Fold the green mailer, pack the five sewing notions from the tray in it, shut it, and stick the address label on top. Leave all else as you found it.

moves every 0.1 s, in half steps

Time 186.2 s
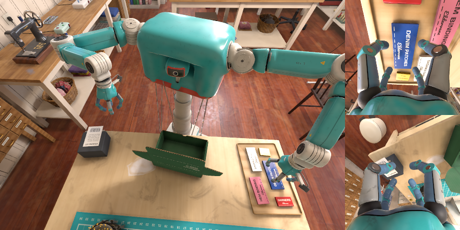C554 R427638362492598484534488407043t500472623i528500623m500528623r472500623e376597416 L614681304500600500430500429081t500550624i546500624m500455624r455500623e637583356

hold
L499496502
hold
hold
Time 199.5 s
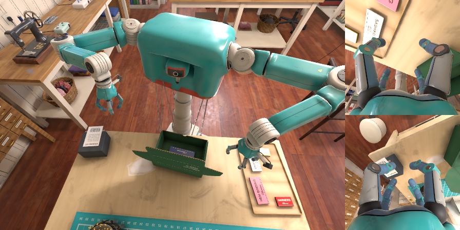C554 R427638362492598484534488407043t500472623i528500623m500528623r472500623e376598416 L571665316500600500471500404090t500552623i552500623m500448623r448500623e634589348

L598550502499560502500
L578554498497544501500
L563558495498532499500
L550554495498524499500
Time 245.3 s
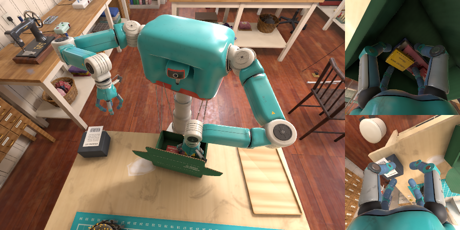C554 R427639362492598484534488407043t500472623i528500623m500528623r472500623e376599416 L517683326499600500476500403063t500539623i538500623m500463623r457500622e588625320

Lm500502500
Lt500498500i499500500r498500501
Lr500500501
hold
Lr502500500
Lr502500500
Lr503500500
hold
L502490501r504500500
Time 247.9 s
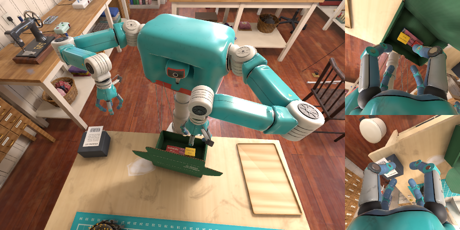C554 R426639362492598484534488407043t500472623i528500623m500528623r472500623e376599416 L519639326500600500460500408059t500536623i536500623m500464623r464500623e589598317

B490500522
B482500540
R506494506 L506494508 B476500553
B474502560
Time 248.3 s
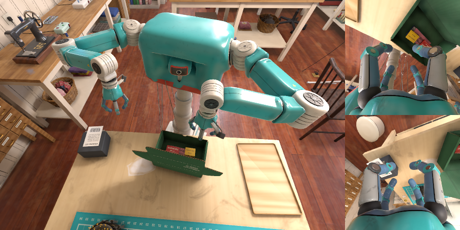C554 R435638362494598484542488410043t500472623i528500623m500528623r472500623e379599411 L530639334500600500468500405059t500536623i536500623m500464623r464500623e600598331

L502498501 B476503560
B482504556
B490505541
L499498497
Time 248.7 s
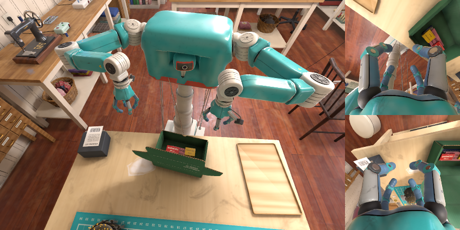C554 R446638361496598483552488416043t500472623i528500623m500528623r472500623e385599403 L544639344500600500479500402059t500536623i536500623m500464623r464500623e614598349

hold
R497498501 L496498499
hold
hold
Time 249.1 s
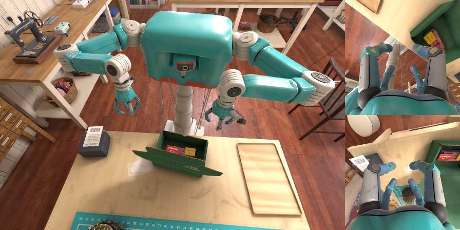C554 R447638359496598483553488416043t500472623i528500623m500528623r472500623e386599401 L545639344500600500481500402059t500536623i536500623m500464623r464500623e615598351

R499498502
hold
hold
hold
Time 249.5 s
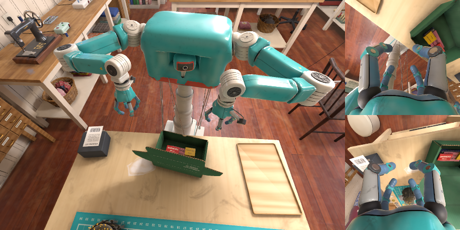C554 R447639359496598483553488416043t500472623i528500623m500528623r472500623e386599401 L545639344500600500481500402059t500536623i536500623m500464623r464500623e615598351

R510488474504470501500t500498500i501500500m500501500r498500500 L506486460500510500500t500499500i499500500m500502500r502500500 B500500500
R519480441510442503500 L510476415500518500500t500495500i495500500m500505500r505500500
R524478426511432504500 L512472395499522502500r505500500
R522476429510430503500i501500500 L513470399499524502500t500496500i495500500m500505500r505500500e485474495
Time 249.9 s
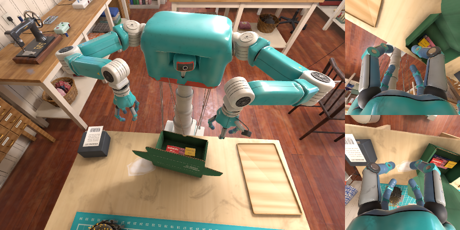C554 R450636348499599488578493438046t500470623i529500623m500529623r471500623e391598395 L547636329500600501470501405052t500533623i533500623m500467623r467500623e614597350

R523474434510428503500 L511468405498524499500t500496500i494500499m500506499r507500499e479466493
R523474434509430505500 L509470406498526499500t500487496i481500493m500520493r520500493
R522476429509430505500 L499482411500532500500t500496499i494500498m500507498r507500498
R522482429510432503500 L489492423502538501500t500502500i504500501m500496501r496500501
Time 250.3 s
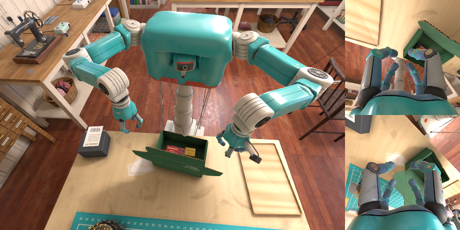C554 R455631334501600496599499486046t500470623i530500623m500529623r470500623e404595385 L548631309500600502451502413029t500523621i520500619m500480620r481500620e606592347

R521488433508436501500 L478496438502544501500t500506503i510500504
R520496437506440500500 L471502451504548501500t500504502
R518506436507442498500 L470510461504546501500r496500501
R518514436507446498500 L472518470504540499500
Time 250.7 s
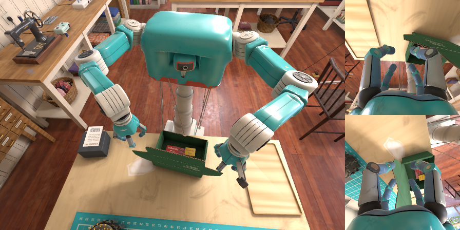C554 R460631319502600504595497531046t500470623i530500623m500529623r470500623e422592378 L543632297500600506425504434045t500529623i529500623m500471623r471500623e593592344

R513526452505458497500 L478528478503530499500
R510538469501472498500 L485536489502522501500
R507544485498486499500 L492538499500512500500
R505546497500494500500 L494540505
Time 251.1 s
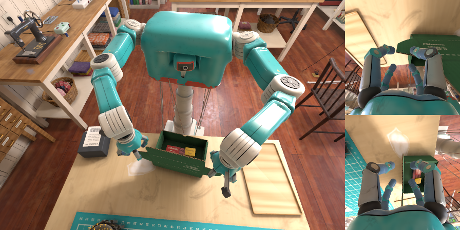C554 R462638312502600507586495551046t500470623i530500623m500529623r470500623e434595375 L539639294502600508415506447046t500530623i530500623m500470623r471500623e586595343

R505546504 L496542505
R505544506 L498540506
R503526503 L499522504
L501504504
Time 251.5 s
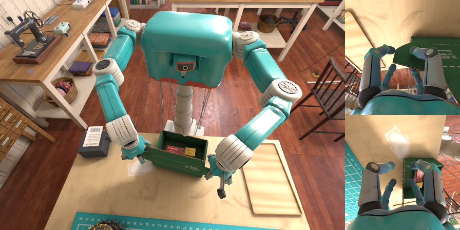C554 R463648312502600508585494553046t500470623i530500623m500529623r470500623e434600375 L538648294502600507415506448046t500530623i530500623m500470623r470500623e587600343

hold
R499496504 L501496503
hold
hold
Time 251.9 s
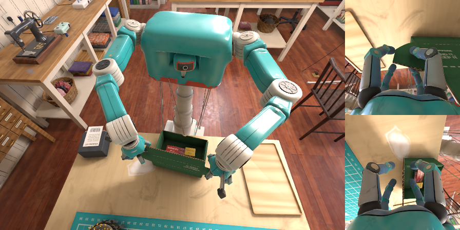C554 R463648312502600507585494553046t500470623i530500623m500529623r470500623e433600375 L538648295502600507415506448046t500530623i530500623m500470623r470500623e587600343

Rt500504500i496500500m500497500r504500500 Lt500495500i496500500m500503501r504500500
Rt500505500i495500500m500496500r505500500 Lt500494500i495500500m500504501r505500500
Ri495500500m500496500r505500500 Lt500494500i495500500m500504500r505500500
Rt500505500i495500500m500496500r505500500 Lt500494500i495500500m500506500r505500500
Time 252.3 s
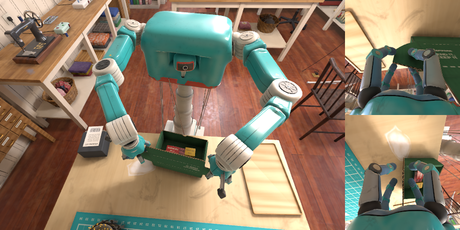C554 R463648312502600508585494552039t500474623i526500623m500526623r474500623e433600375 L538648295502600507415506448037t500524623i526500623m500473624r474500623e587600343

Rt500505500i495500500m500496500r505500500 Lt500494500i495500500m500506500r505500500
Ri495500500m500496500r505500500 Lt500494500i495500500r505500500
Rt500505500i495500500m500496500r505500500 Lt500494500i495500500m500506500r505500500
Rt500505500i495500500m500496500r505500500 Lt500494500i494500500m500506500r505500500
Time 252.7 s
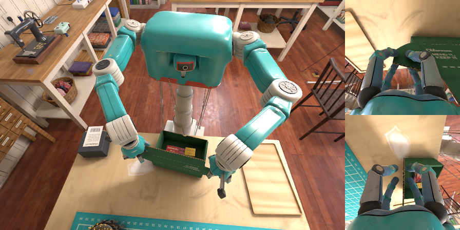C554 R463648312502600508585494552029t500480623i521500623m500522623r479500623e433600375 L538648294502600507415506448025t500517624i521500623m500479624r480500623e587600343

Rt500505500i494500500m500496500r505500500 Lt500494500i494500500m500506500r505500500
Rt500505500i494500500m500496500r505500500 Lt500494500i494500500m500506500r505500500
Rt500505500i494500500m500496500r505500500 Lt500494500i494500500m500506500r505500500
Rt500505500i494500499m500496500r506500499 Lt500493500i494500500m500506500r505500500
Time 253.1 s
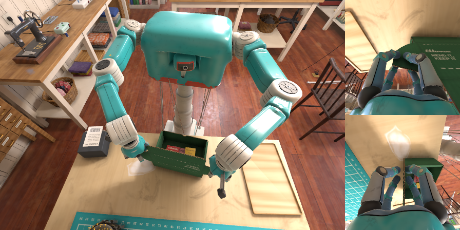C554 R463648312502600508585494552020t500485623i516500624m500518623r484500623e433600375 L538648294502600507415506448013t500512624i515500624m500485624r484500623e587600343

Rt500505500i494500499m500495500r506500499 Lt500493499i494500499m500507499r506500499
Rt500505500i494500499m500495500r505500500 Lt500498499i494500499m500505499r506500500
Rt500505500i495500500m500495500r504500500 Li494500500m500502499r506500500
Rt500500499i500500499m500495500r504500500 Li495500500m500501499r500500499
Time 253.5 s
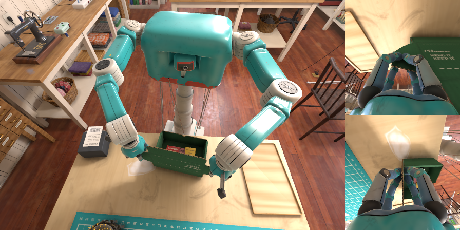C554 R463648312502600508585494552009t500491624i510500624m500513623r490500623e433600375 L538648295502600507415506448006t500508624i509500624m500489624r489500624e587600343

Rt500499500m500495500r505500500 Lt500492496i492500496m500510495r509500495
Rt500501499i498500499m500498499r501500499 Lt500480487i476500481m500527481r526500481
Rt500514493i480500489m500483490r517500489 Lt500471477i465500465m500539465r538500466
Rt500525483i466500474m500469474r531500473 Lt500469473i463500459m500540460r539500461
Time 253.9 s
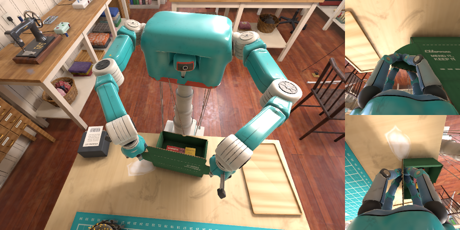C554 R463648312502600508585494552005t500492623i509500623m500510623r492500623e433600375 L538648294502600507415506448001t500506623i506500623m500491623r492500622e587600343

Rt500530474i460500460m500462461r538500459 Li463500461m500539461r538500462
Rt500529475i462500461m500464463r537500461 Lt500471474
R501496503500504500500t500528476 L499496502499498502500
R502496507499516502500 L500496506498486499500
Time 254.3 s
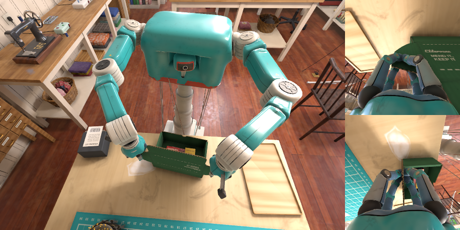C554 R463648312502600508586495550002t500494622i508500622m500508622r493500622e434600375 L539648295502600507416505446001t500506623i506500622m500492623r492500622e587600343

R505496510497528503500e482496503 L501496511498472499500
R505496512497536503500 L501496515498466499500
R507496513499538502500 L501496515498464499500
R507498513499538502500 L502496513499464497500
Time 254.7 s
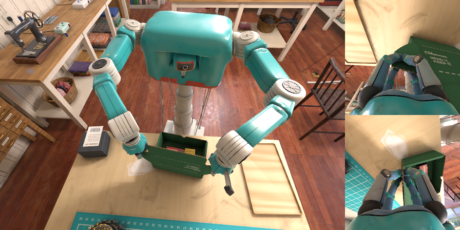C554 R464648314502600506597497526002t500494622i507500622m500508622r493500622e430600375 L539648297501600506432505427001t500506623i506500622m500492623r492500622e590600343

R507498513499536502500 L500496513499464497500
R506496514499536502500 L500496515499464497500t500471475i463500460m500538462
R508496515499538504500 L501496517498462499500
R508496513501538504500m499464464 L501496517499462497500
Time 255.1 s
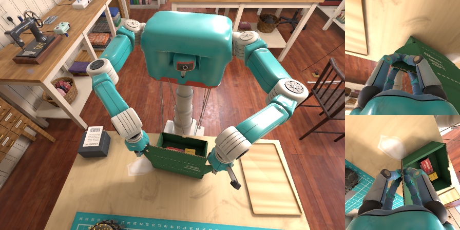C554 R465648317502600505600498503002t500494622i507500622m500509622r493500622e427601376 L538648299501600506451505413001t500506623i506500622m500492623r492500622e592600343

R508496513501538503500 L500496515501464496500
R509496511503538503500 L498496512501464496500
R508496509503538503500 L496496513501462496500
R510496507503540503500 L496496513501462496500
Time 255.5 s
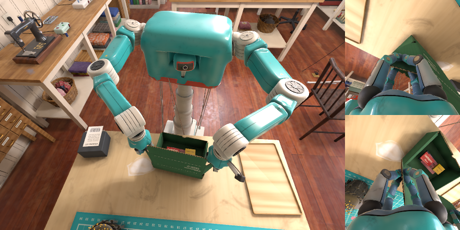C554 R468648319502600507596500472002t500494622i507500622m500509622r494500622e428601376 L537647302501600507480507402000t500506623i506500622m500492623r492500622e593600343

R510496509503540503500 L496496513503464497500
R512496510503538503500 L494496513501464496500
R512496508503538505500t499528476i463501461m499464464r537501462e506494500 L492496512500462494500
R515496507501540504500t499528476i463501461m499464465r537501462 L492496512499462496500i463500459
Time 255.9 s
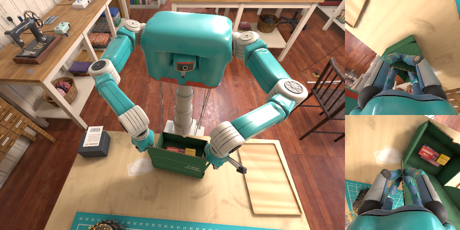C554 R471648320502600508584503446002t500494622i507500622m500509622r494500622e429601376 L535647305502600508506508401000t500506623i506500623m500492623r492500622e592600343

R515496507501540504500t499528476i463501461m499464465r537501462 L492496512499462496500
R513496504501538504500t499528476i463501461m499464465r536501462 L492496512499462496500
R513496504501538504500t499528476i463501461m499464465r536501462 L490496512499464496500
R514496502501538504500t499528476i463501461m498464465 L490496512499464496500
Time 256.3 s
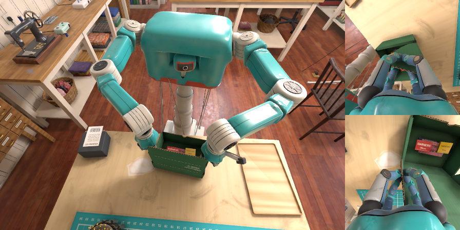C554 R475647321503600508566504425002t500494622i507500622m500509622r494500622e431601375 L533647307502600508532507406000t500506623i506500622m500492623r492500622e591600343

R514498502501538504500t499528476i462501461m498464465r536501463 L489496509499462496500
R513498500501540504500t499528476i462501461m498464465r536501463 L489496509499462496500
R513498500501538504500t499528476i462501461m498464465r536501463 L489496507499464496500
R513500506494532506500t499528476i463501461m498464465r536501463 L489498509497466497500
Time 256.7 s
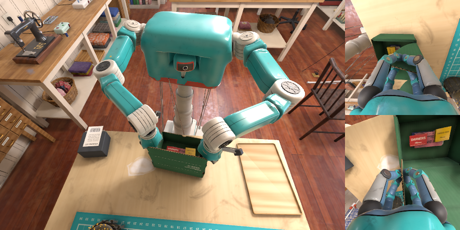C554 R478647320503600508544506410002t500494622i507500622m500509622r494500622e434602375 L530647308502600508556506417000t500506623i506500622m500492623r492500622e589600343

R512504514485526508500t499528476i463501461m498464465r536501463 L492500512492470499500
R511508526477514507500t499528476i462501461m498464465r536501463 L496504520485478501500i463501458r538501462
R508514534470502509500t499528476i462501461m498464465r536501463e450508512 L502506528478486504500
R507520538465498510500t499528476i462501461m498464465r536501463e452506512 L507510532470494507500
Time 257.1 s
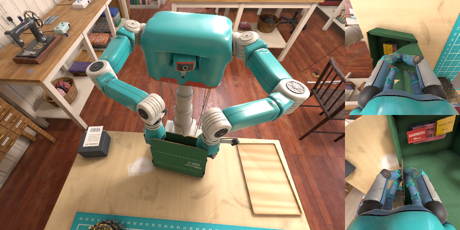C554 R480649325498599488537490408002t500494622i507500622m500509622r493500622e426603376 L529649312499600495567497426000t500506623i506500623m500492623r492500622e594601344

R509522538465500510500t499528476i462501461m498464465r536501463 L508514534468500509500
R509526537465500510500t499528476i462501461m498464465r536501463 L511518533467502506500
R507530532465500512500t499528476i462501461m498464465r536501464 L509520532467500506500
R506534529465498512500t499528476i462501461m498464465r536501464 L507522532466500508500
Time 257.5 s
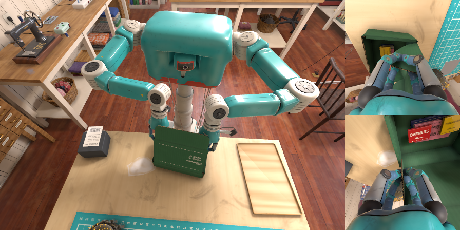C554 R481653331492593465538470413002t500494622i507500622m500509622r494500622e419605379 L530653318493596472567483428000t500506623i506500623m500492623r492500622e604603346

R504536527464496514500t499528476i462501461m498464465r536501464 L507522530468502507500
R503536524466494514500t499528476i462501461m498464465r536501464 L508526528469506505500
R502538521468492515500t499528476i462501460m498464464r536501464 L509530526468508502500t500472476i462501457m500538463r538501462
R501540517468494515500t499528476i462501460m498464464r536501464 L509534526468508502500
